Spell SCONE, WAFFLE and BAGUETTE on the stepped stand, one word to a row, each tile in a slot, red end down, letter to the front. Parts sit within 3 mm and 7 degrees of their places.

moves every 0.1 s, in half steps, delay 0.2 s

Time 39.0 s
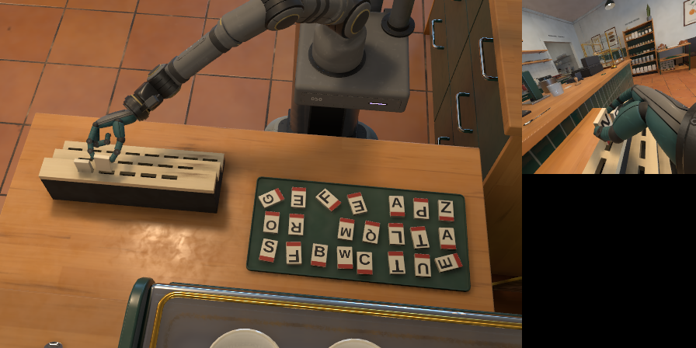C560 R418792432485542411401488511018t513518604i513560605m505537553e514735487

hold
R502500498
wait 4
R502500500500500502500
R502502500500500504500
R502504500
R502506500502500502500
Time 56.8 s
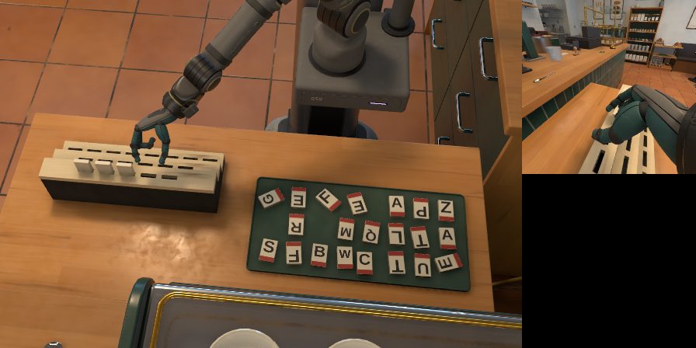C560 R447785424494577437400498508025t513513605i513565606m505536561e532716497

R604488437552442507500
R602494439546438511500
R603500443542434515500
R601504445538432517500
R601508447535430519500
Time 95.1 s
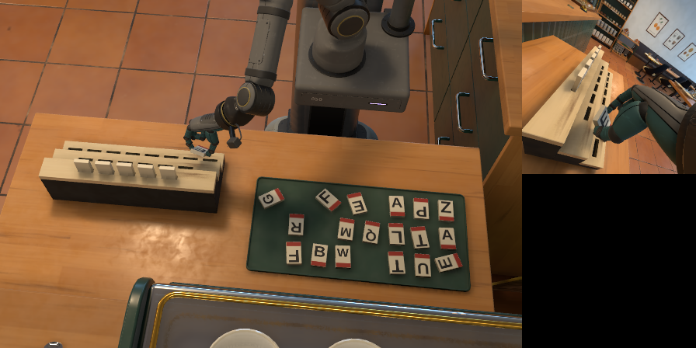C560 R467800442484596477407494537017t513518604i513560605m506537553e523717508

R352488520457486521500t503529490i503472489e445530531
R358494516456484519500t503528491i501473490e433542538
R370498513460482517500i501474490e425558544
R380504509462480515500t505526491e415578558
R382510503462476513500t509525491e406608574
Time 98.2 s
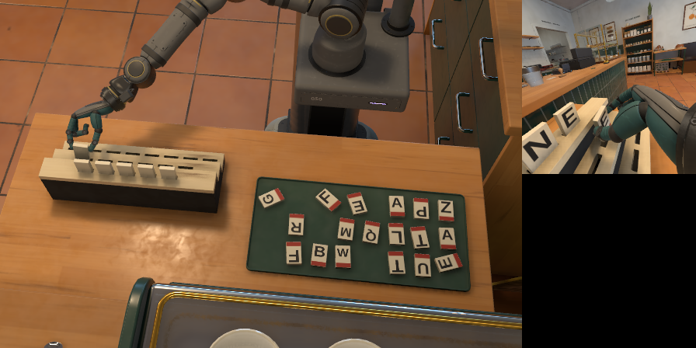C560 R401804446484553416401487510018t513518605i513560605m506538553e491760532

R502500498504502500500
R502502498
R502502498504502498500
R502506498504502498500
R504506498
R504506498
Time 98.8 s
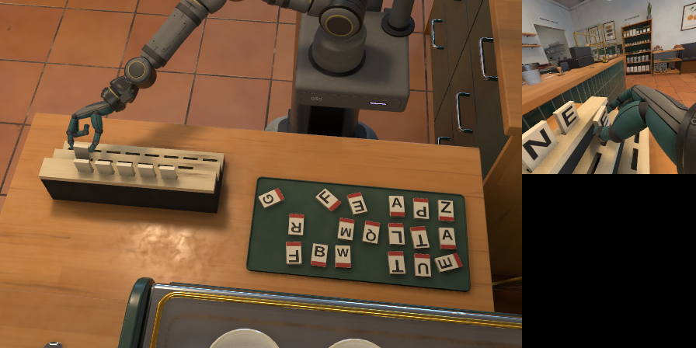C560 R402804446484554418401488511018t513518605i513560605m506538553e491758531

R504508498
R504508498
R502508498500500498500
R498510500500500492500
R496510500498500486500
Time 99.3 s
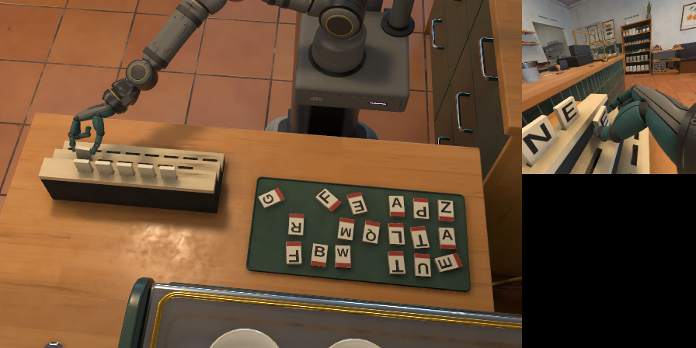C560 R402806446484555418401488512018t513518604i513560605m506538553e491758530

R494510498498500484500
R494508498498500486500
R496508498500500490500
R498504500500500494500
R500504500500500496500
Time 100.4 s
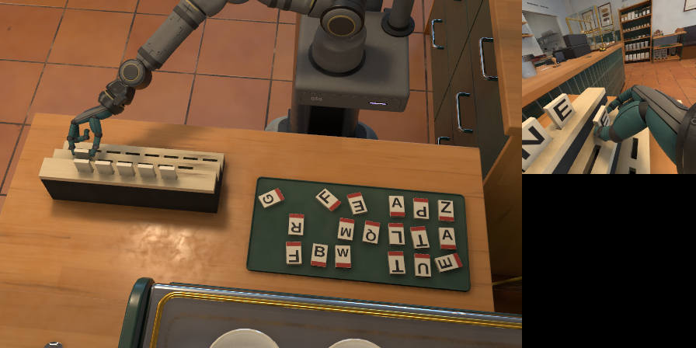C560 R401809446490555417401500512018t513518604i513560605m506538553e491756525

hold
Rt500498500i500501500
Rt500498500i500502500
Rt500497500i500503500
hold
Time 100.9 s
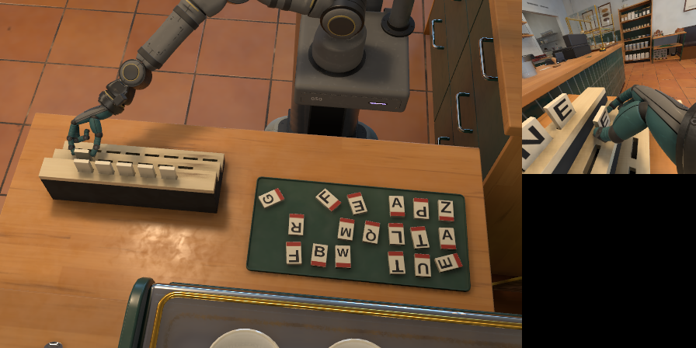C560 R401809446490555417401500512021t512517605i513562606m506538553e491756525

Rm500499502
Rm500499505
Rm500499506
Rm500499506
R500498500
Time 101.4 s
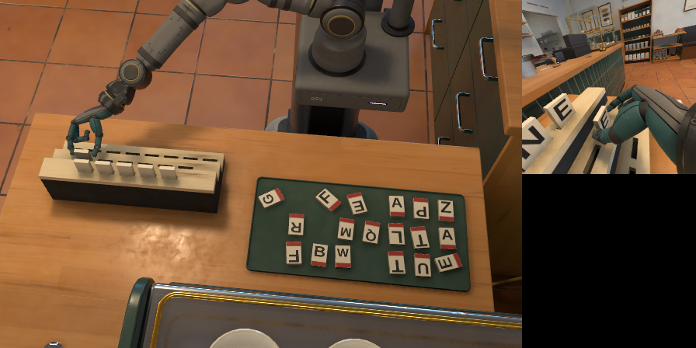C560 R401809446490555417401500512024t512514605i513565606m506537557e491756525

R502496506m500500503
R504492514500502500500
R519484524502506500500
R537474529506510500500
R567464524514516498500
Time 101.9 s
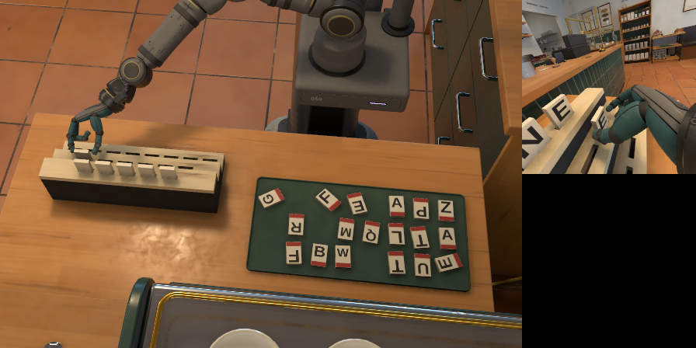C560 R401808447490556417401500512024t512514605i513565606m506536562e492756526

R596460514520520495500
R624462497526522493500
R642468486528522493500e608364423
R647472478530520491500e620384417
R651478472528518491500
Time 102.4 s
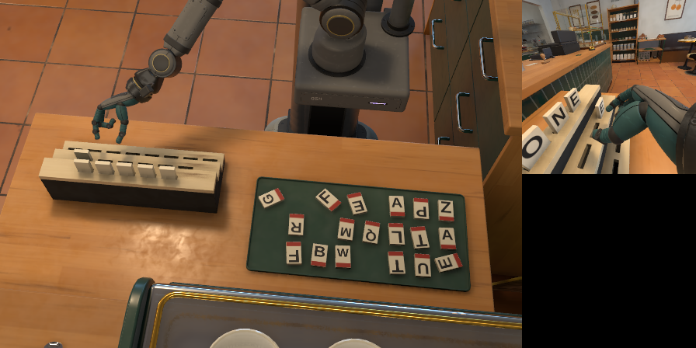C560 R419801451481565427403500525024t512514605i513565606m506537562e502735526

R653482466528514489500
R655486462528510489500
R657492458528508489500
R659496454528506489500
R659498452528504487500
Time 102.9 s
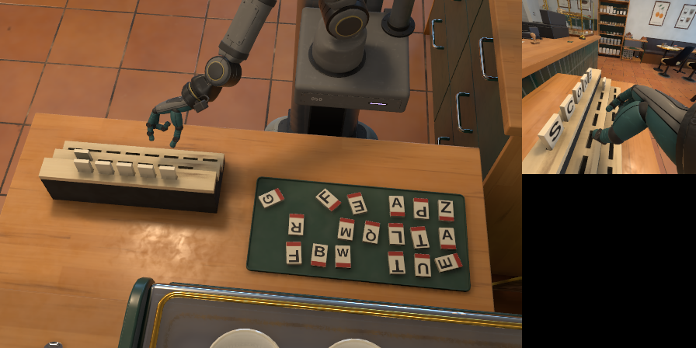C560 R452797445478580444407499536024t512514605i513565606m506537562e526715512

R659500450526502487500
R659502450526502487500e520498481
R659506450526500487500
R659508448526498487500
R659510446526496487500
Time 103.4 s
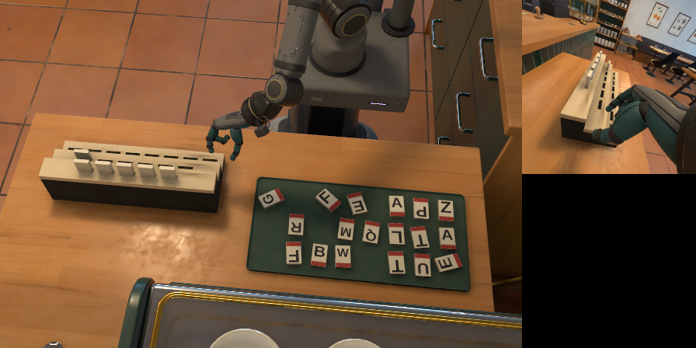C560 R486797436483590461408499539024t512514605i513565606m506537562e538711508

R659512446526494487500
R657514446526494489500
R655518448526492489500
R655520446526490489500
R653524446526488489500
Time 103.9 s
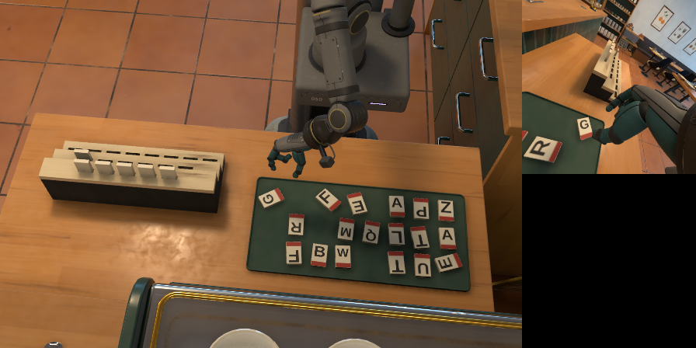C560 R521800425491597479407499536024t512514605i513565606m506537562e536716496

R651526446526486491500
R649532446526484491500
R649538446528480491500
R645548446528476491500
R639554444528474493500
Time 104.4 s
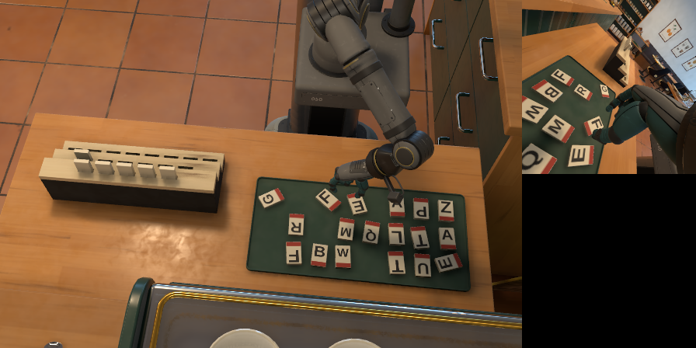C560 R555806414499600499404499527024t512514605i513565606m506537562e541730474

R617560453524474495500
R589562462518476498500
R553554475510482498500
R526540485504488498500
R508524494
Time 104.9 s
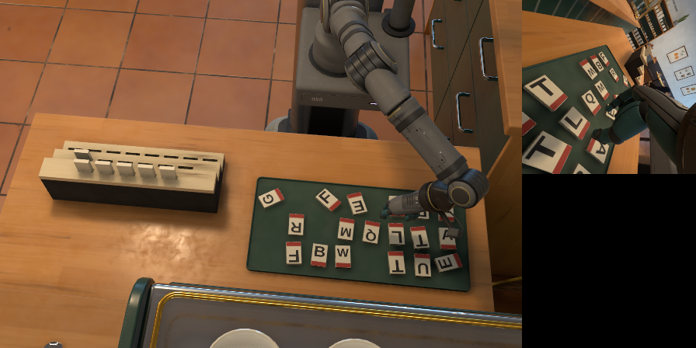C560 R582818405501598518400499508024t512514605i513565606m506537562e562753459

hold
hold
hold
hold
hold
hold
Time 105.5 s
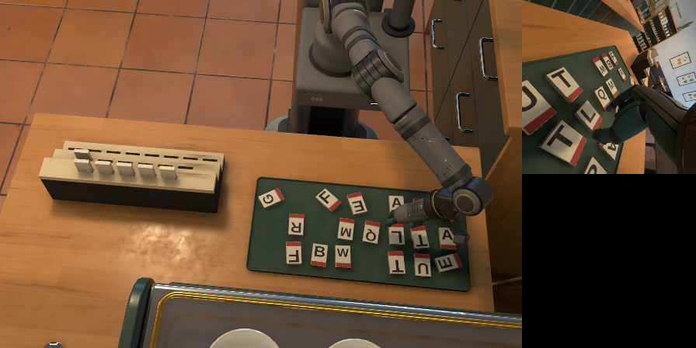C560 R584823403501598519400500505024t512514605i513565606m506537562e566758458

hold
hold
R496498500
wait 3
R496504494t500498500i500502500
R494510488
R491520480
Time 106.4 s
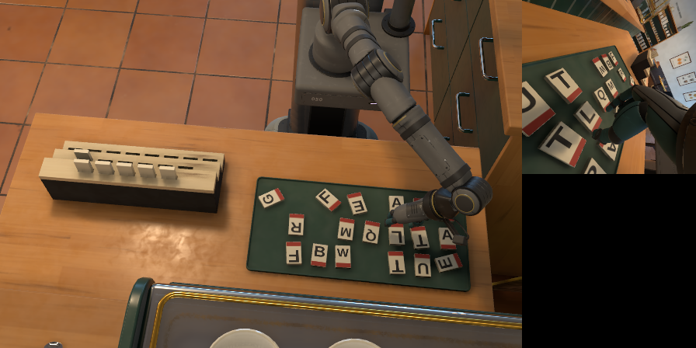C560 R583823403501598519400500505024t512514605i513565606m506537562e565758458

R489526478
R492528482
R496526488
R498520492
R498516496
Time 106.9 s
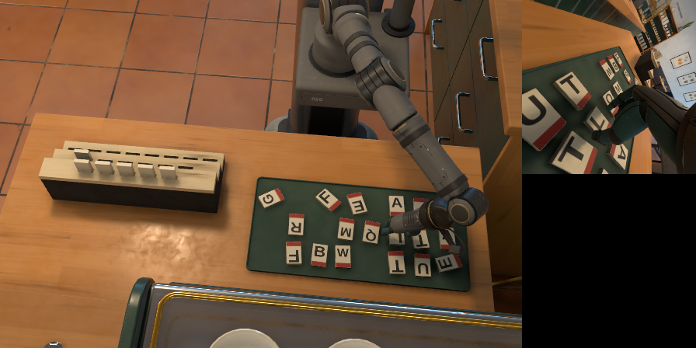C560 R582827399501598519400500505027t512512605i513567606m506537562e568764458

hold
hold
hold
Rt500506500i500495500
hold
Ri500495500
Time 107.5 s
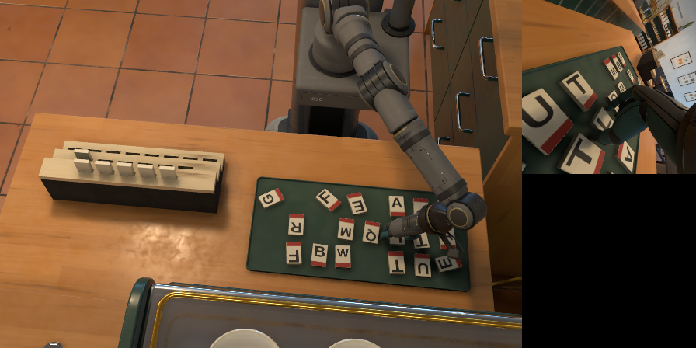C560 R582830399501598519400500505027t512512605i513567606m506537562e570767458

Rt501505500i501494500
Rt501505500
Rt502513497i502486497m500500499
Rt503525492i504473491m500500497
Rt503530488i504469487
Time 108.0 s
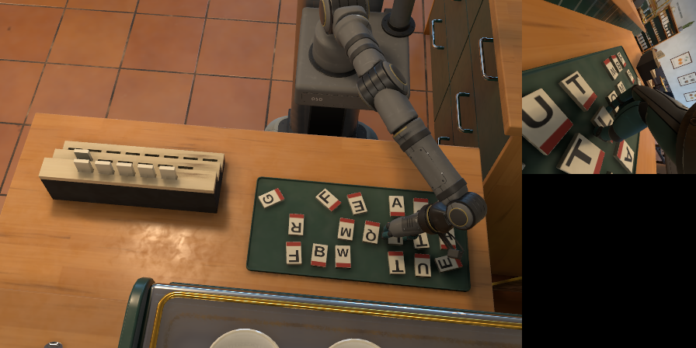C560 R582830399501598519400500505019t512518605i513562606m506537562e570767458

Rt502526490i503472489m500500497
Rt503526491i502472490m500500497
R500500500
R498492500t510530488i491471486m500500497
R494478504498502500500t514531487i488472486
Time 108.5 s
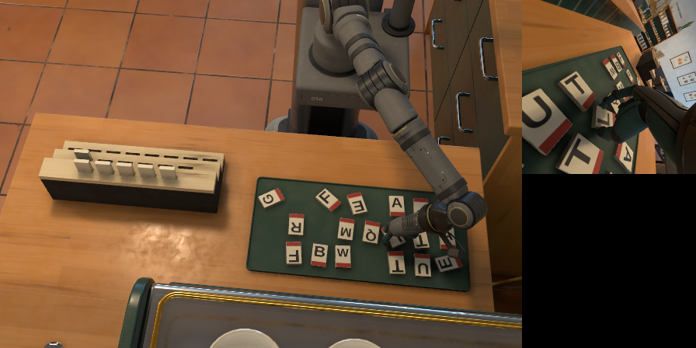C560 R582829399500598519400499505011t506522603i529555605m506537558e570767458

R486462510494506500500t517527490i491472487m500500497
R477450521486510500500t517522493i497479492
R463446529476512503500t510515496i498487496m500500498
R443446539466516507500t498509498i499494499m500500498
R419448550456518509500t492506499i500495499m500501499
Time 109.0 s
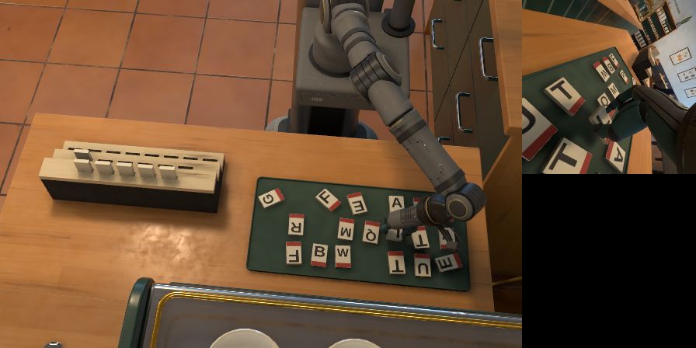C560 R579823401501599514400500509016t520518605i513558605m506537554e565760458

R400450561450518511500t492506499i501494499m500501500e412380568
R382454567446518515500t496508498i502492498
R372460569444516517500t499512497i502488497
R364466566444514519500t501517496i502484496
R360470564448512519500t502523493i503478493
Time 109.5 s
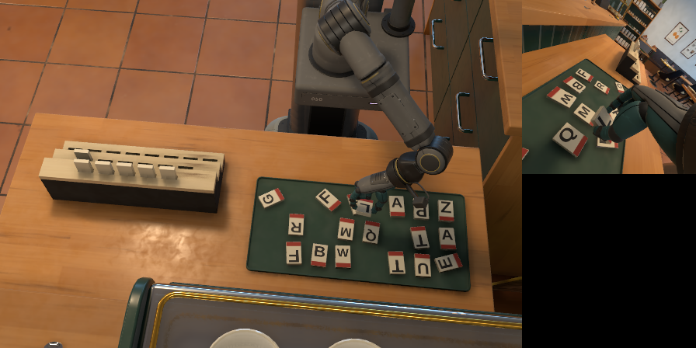C560 R560812411492597478402497522018t513518604i512560605m506538553e547734469

R355472560451510521500t502526492i504475492
R353474558453508521500t502525492i504476492
R351476556455506521500t502524492
R351480554456504519500t502523493i504478493
R351482550458504519500t501519495i503482495m500500499
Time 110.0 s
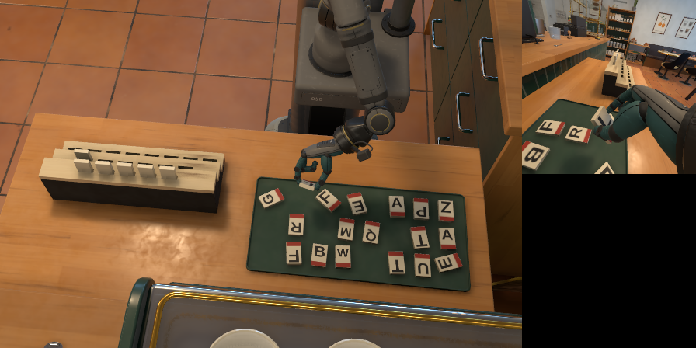C560 R528805423476579443405494531017t513519604i512559605m506538553e543716491

R351484548458502519500t500516496i502484496e471496527
R351484544460500519500e454506517
R349486542462498517500t501518495i503482495
R349486538464496517500t501517496i503483496
R347488536466494517500t501516496i503484496
